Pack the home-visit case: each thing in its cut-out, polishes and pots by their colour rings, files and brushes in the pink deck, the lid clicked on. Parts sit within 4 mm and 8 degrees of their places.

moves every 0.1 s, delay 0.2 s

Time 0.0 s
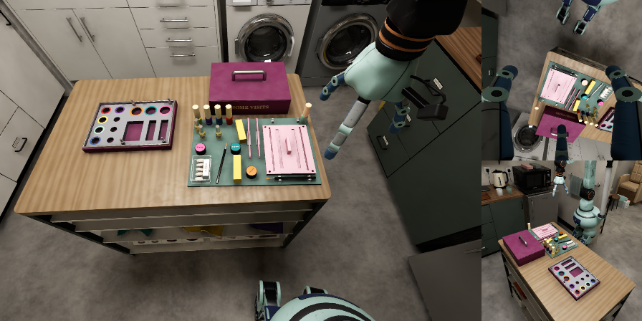C558 R556579322500600500401500512142t500418647i571541647m429541647e559502237 E507559

hold
R500496500
R500488501e500490500
R500481502501500500500e500480500
R500479503e500475500
R500486502e500478501
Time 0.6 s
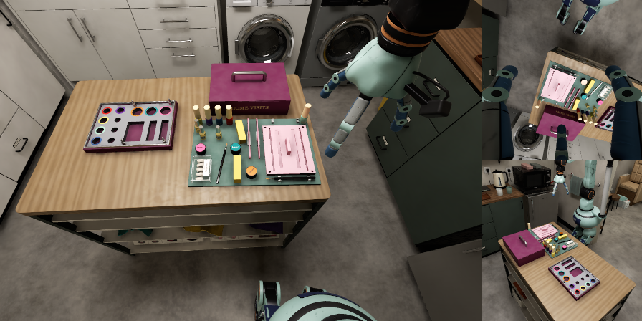C558 R556577323500600501401500512142t500418647i571541647m429541647e559502238 E507559

R500494498499500500500e500487501
hold
hold
hold
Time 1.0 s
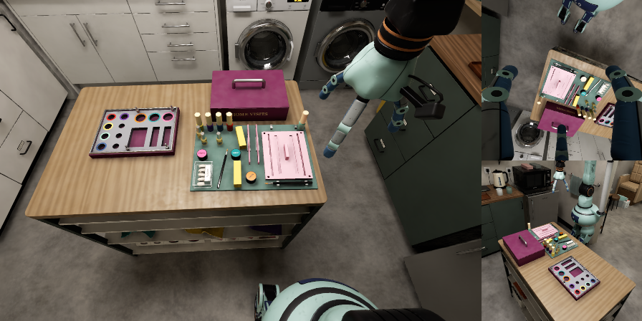C558 R556580323500600500401500512142t500418647i571541647m429541647e559501238 E507559

hold
R500500503t500501500i499500500m501500500
R501501507t500512500i490494500m510494500
R501501511
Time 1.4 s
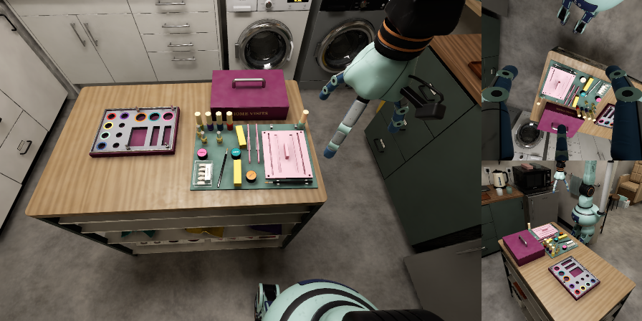C558 R556580323500600500401500512142t500418647i571541647m429541647e559501238 E507559

R502501516t500510499i491495499m509495499
R503501520t500507499i491495499m509495499
R503502525t500506500i490494500m510494500
R503503529t500505500i490494500m510494500
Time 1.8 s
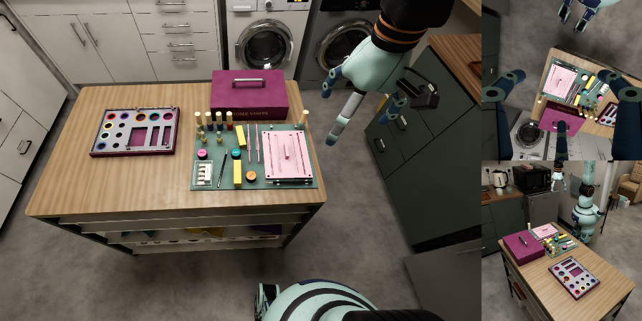C558 R557580330500600500401500512118t500432646i558533647m442533647e559502245 E507559

R503505532t500506500i489494500m511494500
R504507534t500507500i490494500m510494500
R504508534t500508500i490494500m510494500
R503509534t500509500i490494500m510494500
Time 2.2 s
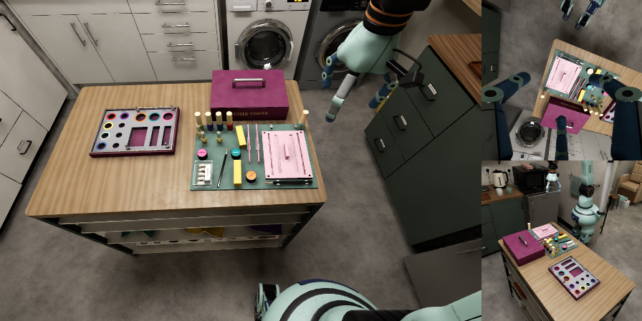C558 R558582344500600499401500512093t500440646i545526647m455526647e559505259 E507559

R503510533t500509500i490494500m510494500
R504511532t500509500i490494500m510494500
R504514532t500511500i490494500m510494500
R503516531t500512500i489494500m511494500
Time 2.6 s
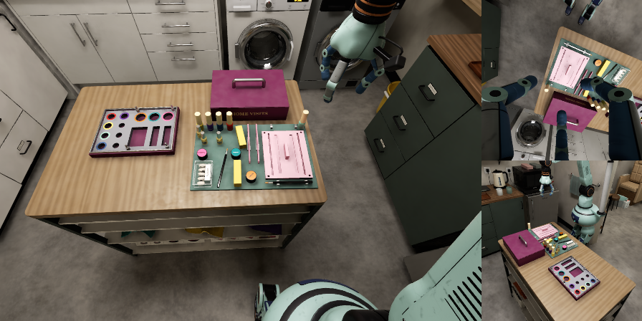C558 R559586359500600499401500512068t500451647i533519647m467519647e559510274 E507559

R503517530t500512500i491495500m509495500
R503518530t500512500i495497500m505497500
R503520528t500512500i497498500m503498500
R503522527t500502499i495497498m505497498
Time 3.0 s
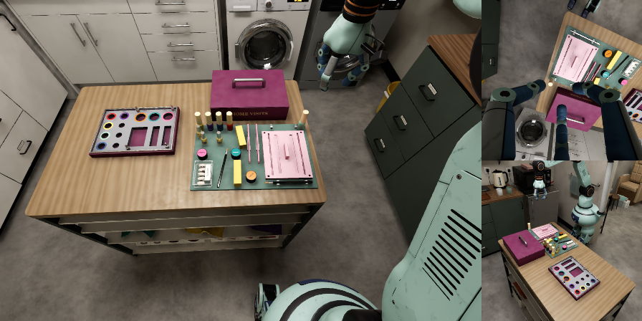C558 R561593371500600499401500512043t500465647i523513647m477513647e559515284 E507559

R503524525t500509497i485492494m515492494
R502526523t500503499i496498499m504498499
R502527521t500511497i491495496m509495496
R502528519t500500502i508505503m492505503
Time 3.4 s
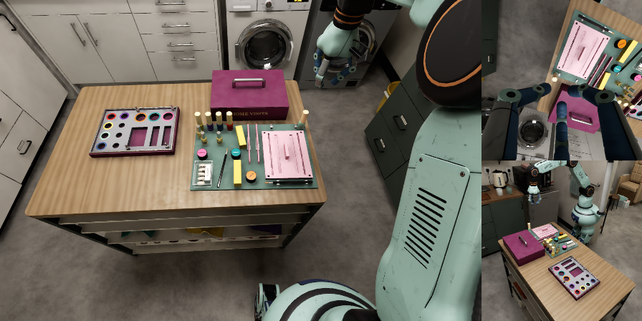C558 R562604384500600499401500512020t500476645i513508643m487508643e560527299 E507559

R502531517t500498502
R501532514
R501532512
R501532510
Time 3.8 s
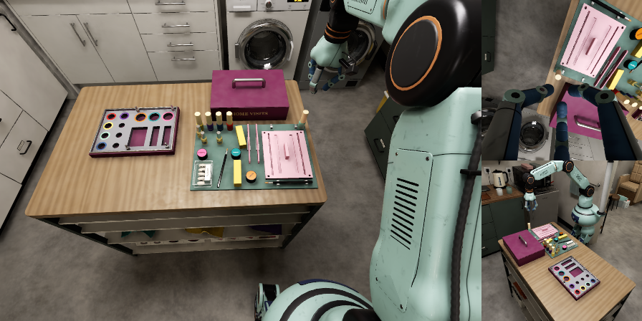C558 R563616391500600499401500512029t500476646i519511646m481511646e560533306 E507559

R501533508
R501532506
R501528504
R500523502
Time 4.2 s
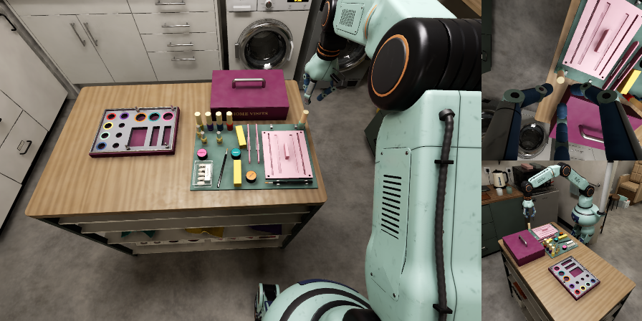C558 R563632395500600499401500512033t500476647i521512646m479512646e560543313 E507559

R500518501
R500514501
R500510500
R500506500
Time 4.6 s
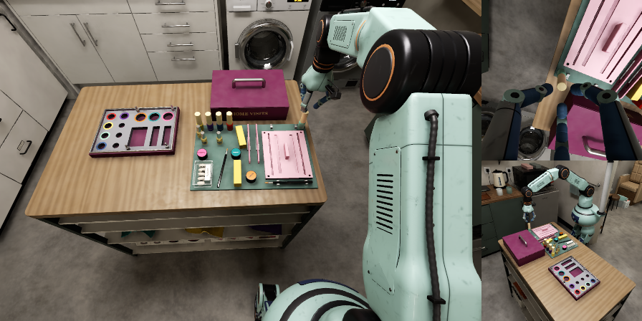C558 R563640396500600500401500512033t500476647i521512646m479512646e561546315 E507559

hold
hold
hold
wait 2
R500505500
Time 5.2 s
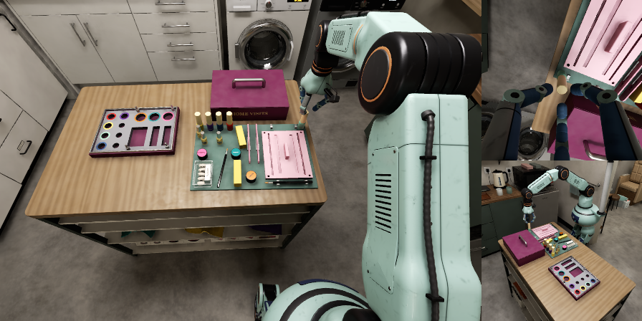C558 R563642396500600500401500512033t500476647i521512646m479512646e561547316 E507559

R499511501
R499515501
R500516500
R500513500
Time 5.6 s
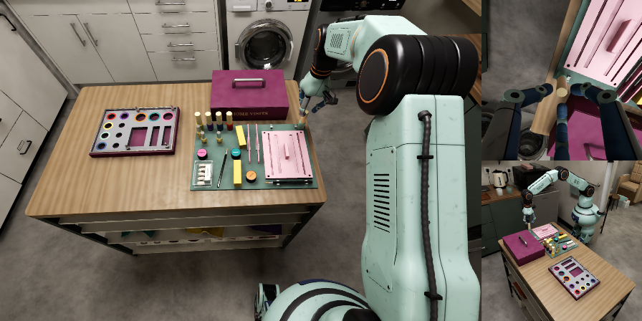C558 R563646396500600500401500512033t500475647i521512646m479512646e561549317 E507559

R500509500
R500505500
hold
hold
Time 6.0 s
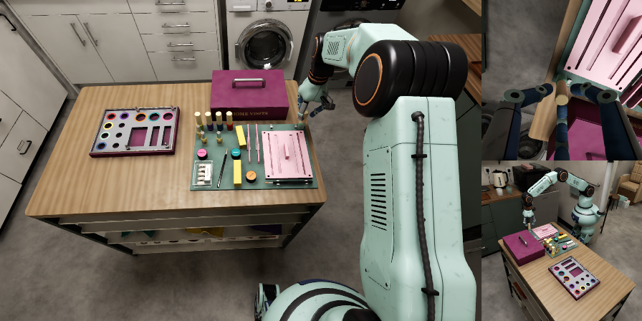C558 R563651396500600500401500512033t500475647i521512646m479512646e561551318 E507559

Rt500505500i497498500m504498500
hold
Rt500505500i496498500m504497500
Rt500505500i496498500m504497500
Rt500505500i496498500m504497500
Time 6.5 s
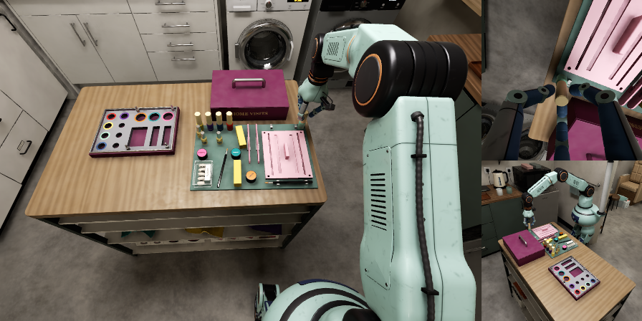C558 R563651396500600500401500512026t500480647i518511646m482511646e561551318 E507559

Rt500505500i496497500m504498500
Rt500500499i496497500m500499500
Rt500505498i494496497m507496497
Rt500511494i488493492m514492492
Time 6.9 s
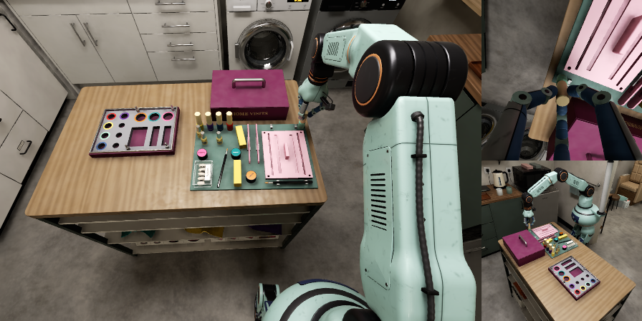C558 R563651396500600500401500512019t500484647i515509647m485509647e561551318 E507559

hold
R500499500i488493493
R500493500
R500484499
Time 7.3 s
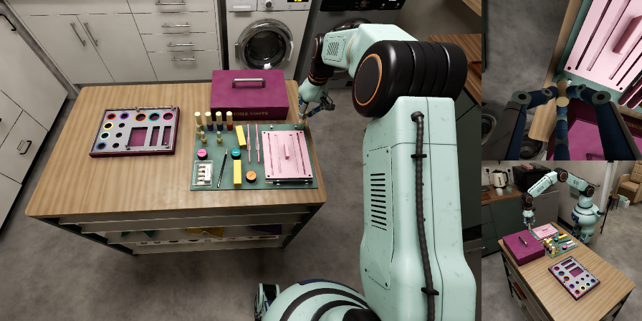C558 R563651396500600500401500512016t500485646i514508646m486508646e561551318 E507559

R500473498
R500465495
R500461489
R499463482
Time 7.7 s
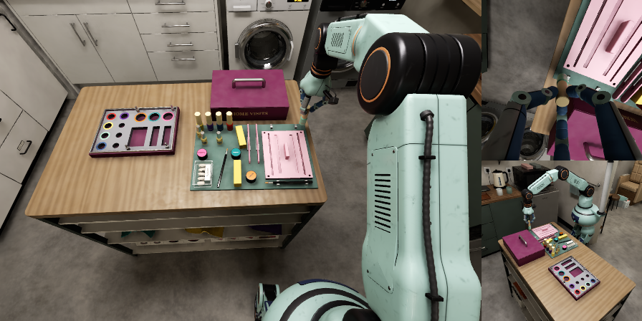C558 R563640395500600500401500512016t500485646i514508646m486508646e561545314 E507559

R499475478t500510495i487493493m513492492
R499488479
R500495485t500509496i488494494m512492493
R500498492
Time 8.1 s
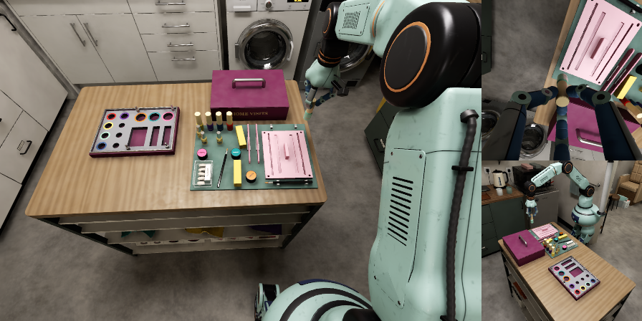C558 R563628386500600500401500512016t500485646i514508646m486508646e560534306 E507559

R500500497
hold
hold
hold
B499502499
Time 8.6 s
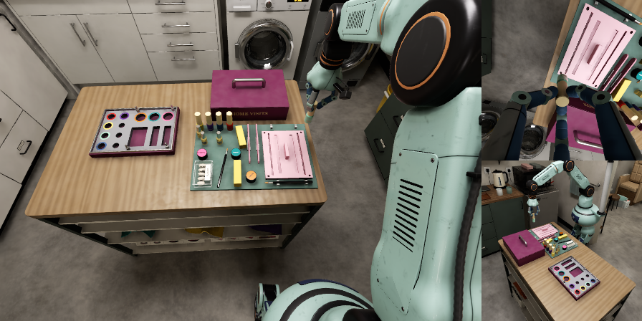C558 R563628384500600500401500512016t500485646i514508646m486508646e560532304 E507559

B499505498
R499500499 B498508498
B498511497
B497513496
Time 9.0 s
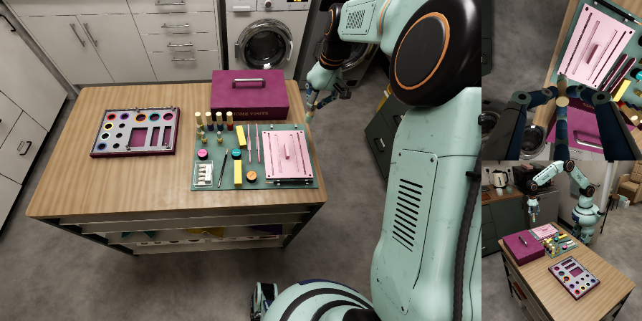C558 R563628384500600500401500512016t500485646i514508646m486508646e560532305 E507559

B496515496
B496517495
B496520494
B495522494
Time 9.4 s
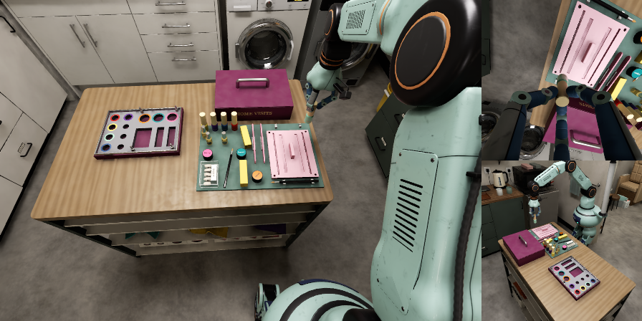C558 R563628384500600500401500512016t500485646i514508646m486508646e560532305 E507559

B494524493
B494526492
B494528492
B493530492
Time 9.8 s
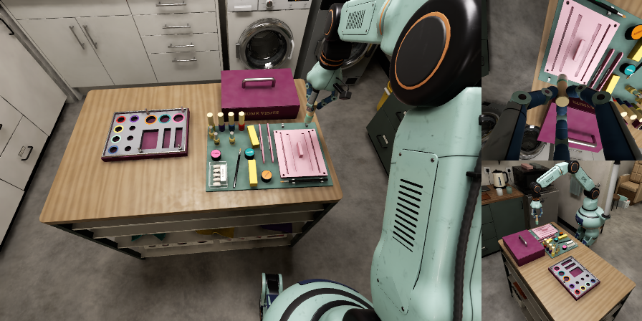C558 R563628384500600500401500512016t500485646i514508646m486508646e560532305 E507559

B493531491
B492533490
B492535490
B492536490
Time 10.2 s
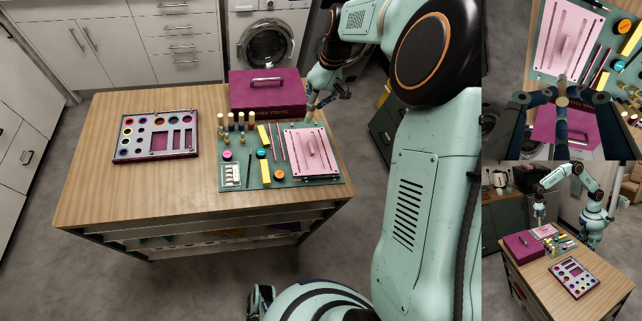C558 R563628384500600500401500512016t500485646i514508646m486508646e560532304 E507559

B492537489
B491538489
B491539489
B491538489
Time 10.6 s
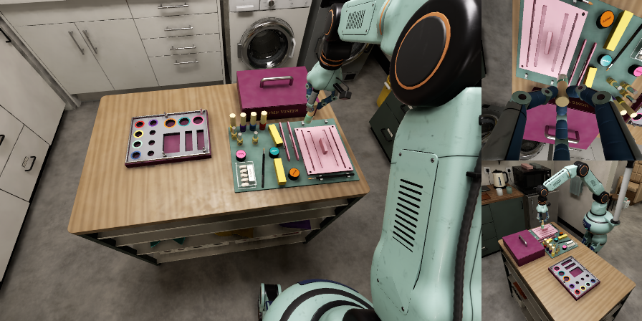C558 R563628384500600500401500512016t500485646i514508646m486508646e560532304 E507559

B491539488
B491539488
B491540488
B491540489
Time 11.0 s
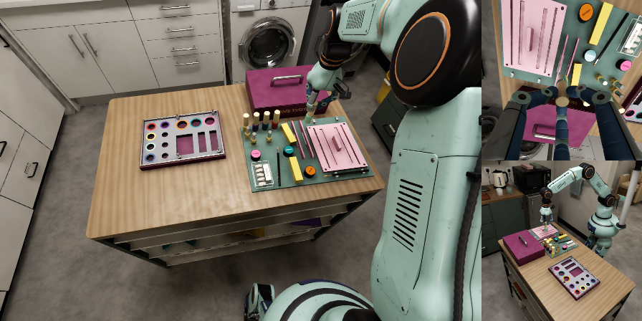C558 R563628384500600500401500512016t500485646i514508646m486508646e560532304 E507559

B491540489
B492539489
B492538489
B492537489
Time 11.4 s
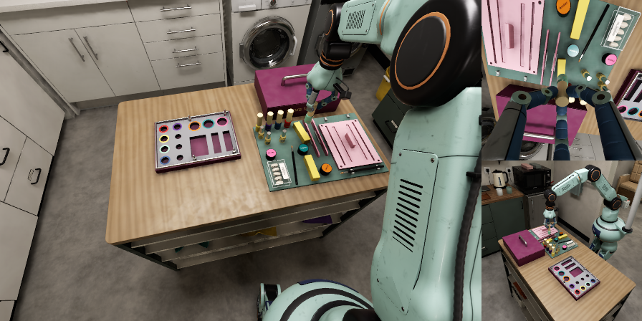C558 R563628384500600500401500512016t500485646i514508646m486508646e560532305 E507559

B492536489
B492535490
B492534490
B492532491
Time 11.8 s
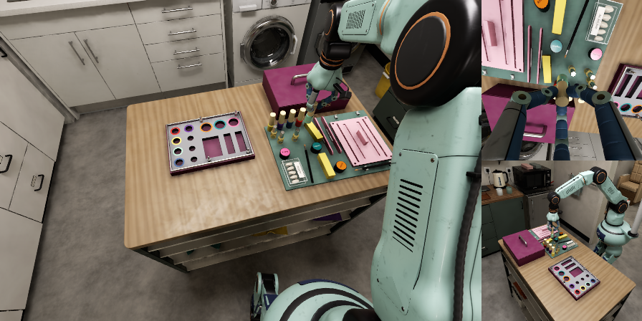C558 R563628384500600500401500512016t500485646i514508646m486508646e562532305 E507559

B493530491
B493529491
B494527492
B494525493
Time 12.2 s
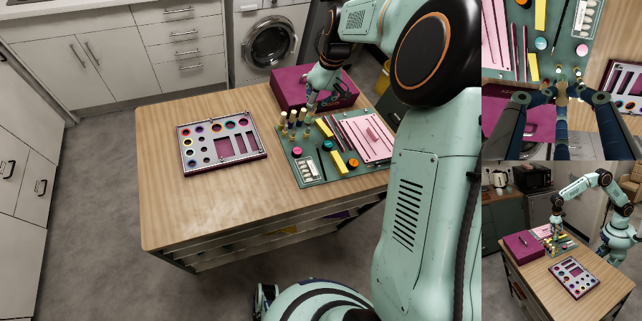C558 R563628384500600500401500512016t500485646i514508646m486508646e560532304 E507559

B495523493
B495521494
B496519495
B496516496
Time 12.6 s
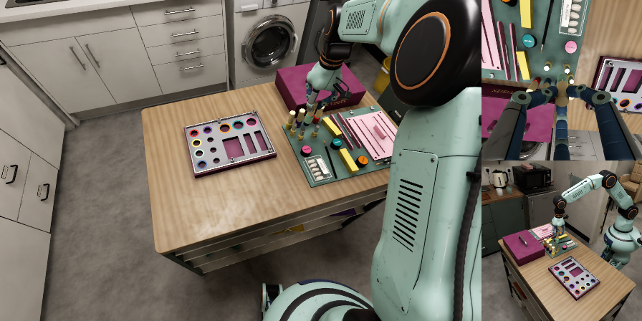C558 R563628384500600500401500512016t500485646i514508646m486508646e561532305 E507559

B497514496
B497511496
B498509497
B499506498
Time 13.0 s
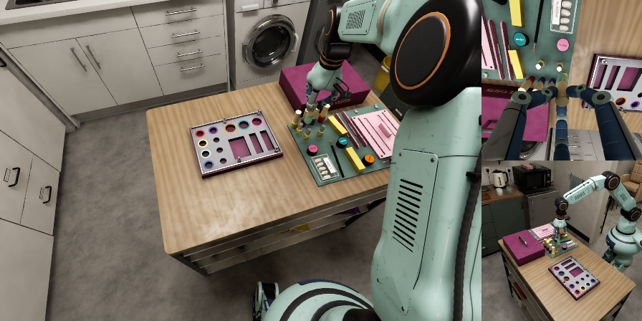C558 R563628384500600500401500512016t500485646i514508646m486508646e560532304 E507559

B499503499
hold
hold
hold
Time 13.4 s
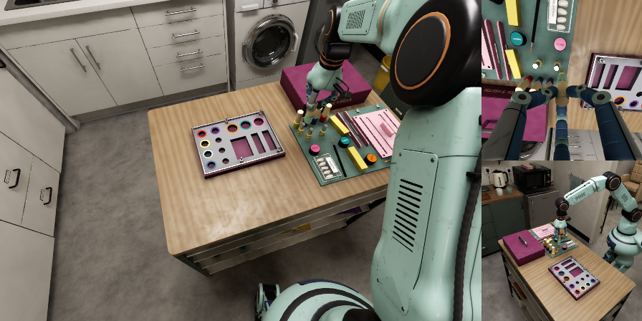C558 R563628384500600500401500512016t500485646i514508646m486508646e560532304 E507559

hold
R491500498
R481500495
R468500492
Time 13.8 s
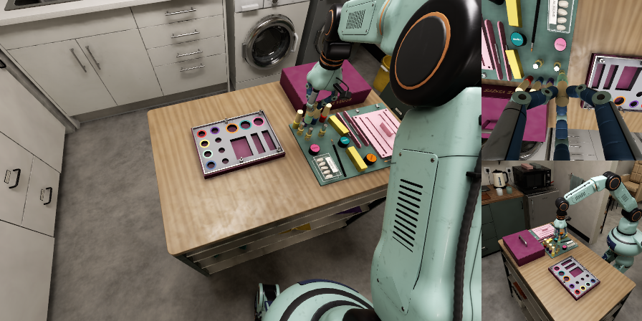C558 R561628384500600500401500512016t500485646i514508646m486508646e560532304 E507559

R458500491500501500500
R451501489
R448501488500501500500
R447502488500502500500
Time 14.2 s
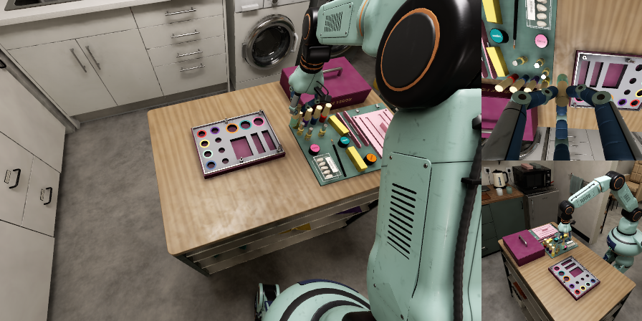C558 R544628380500600500401500513016t500485646i514508646m486508646e552529302 E507559

R447503488500502501500t500511495i487494493m513492492
R447504487500502501500
R448504487500502500500i486493493m514491492
R447505488500502500500
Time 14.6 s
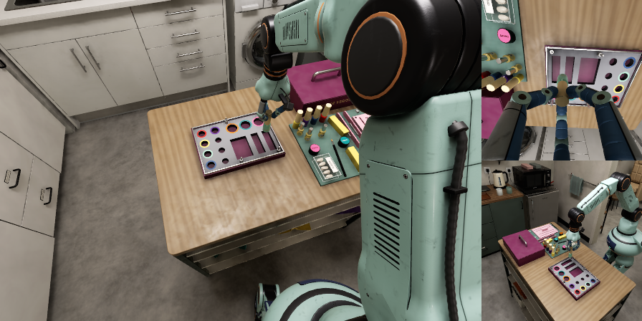C558 R524630375500600500401500515016t500485646i514509646m486508646e545529300 E507559

R447506488t500512494i485493492m515490491
R448507488500501501500i484492492m516490490
R449509488501502501500t500513494i484491491m517490490
R450513488t500514493i483491490m518489489
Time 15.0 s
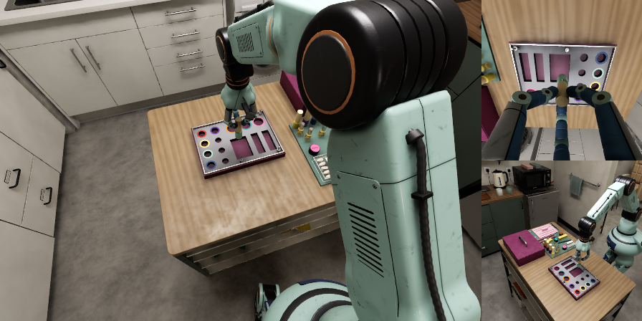C558 R498632369501600501402501518016t500485646i514509646m486508646e531532299 E507559

R452516489500501500500
R464520491
R477522494
R489517497
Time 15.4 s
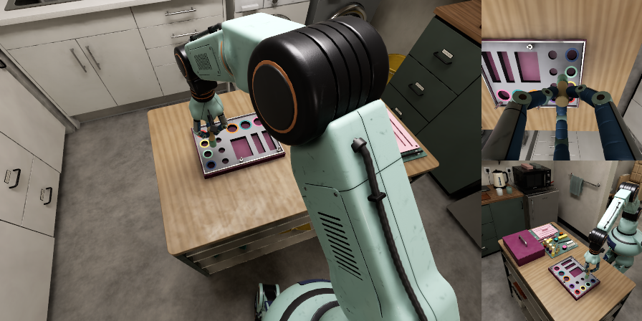C558 R478639364502600501402502520015t500485646i514509646m486508646e520538299 E507559

R497510500
R500504500
hold
hold
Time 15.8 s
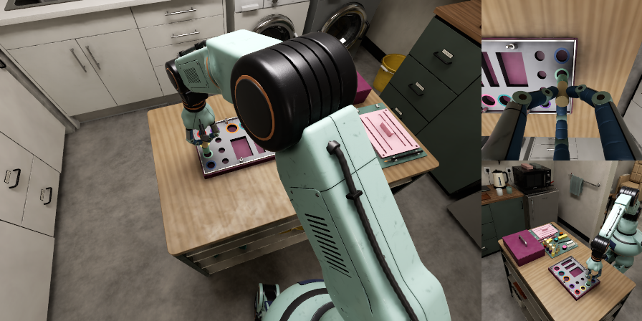C558 R475645363501600501402501520015t500485646i514509646m486508646e518541300 E507559

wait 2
R501502499
R502503498
R502503499
R501503500
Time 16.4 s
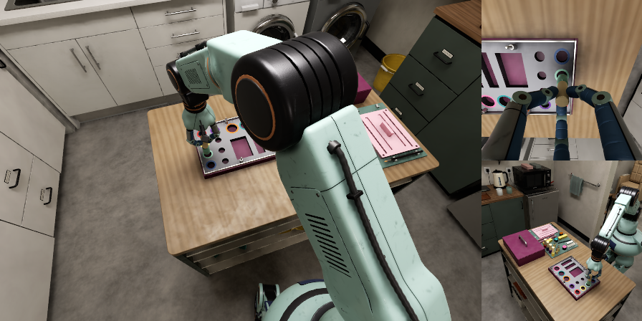C558 R475645362501600501402501520015t500485646i514509646m486508646e518541300 E507559

R500504500
R500504500
R500504500
R500504500
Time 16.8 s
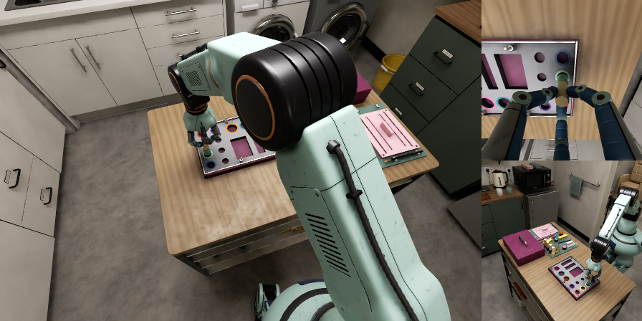C558 R475647362501600501402501520015t500485646i514509646m486508646e518541301 E507559

R500504500
R500505500
R500508500
R500510500
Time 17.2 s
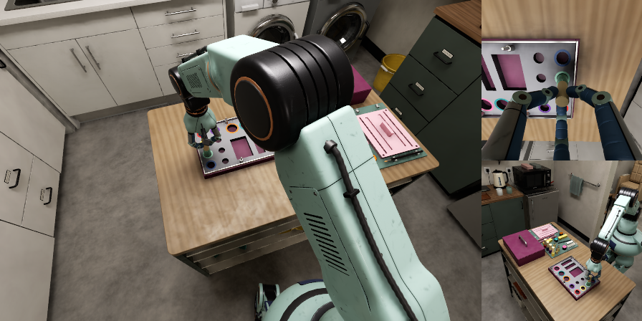C558 R475649362501600501402501520015t500485646i514509646m486508646e517542301 E507559

R500507500
hold
hold
Rt500510495i487493493m514492492
